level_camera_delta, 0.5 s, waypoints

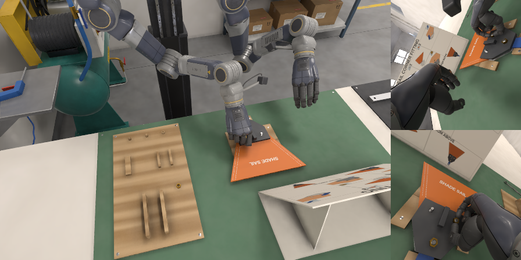R 145 689 503, 14 99 3, 16 1 -99, 6, tips 17 32 106, 18 61 107, 7 44 70, -10 40 62, -21 39 56. L 335 603 596, 25 93 -29, 33 20 92, 30, tips 15 -24 125, 21 -69 126, 4 -69 125, -12 -70 122, -27 -72 109. Base. Camera 699, -3 78 62, 100 3 0

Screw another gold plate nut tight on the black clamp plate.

R501500498489421498494t501508496i501494497m500500503r500500503l500500503 L500500499499499500501t500500500i500500500m500500500r500500500l499501500 B500500500
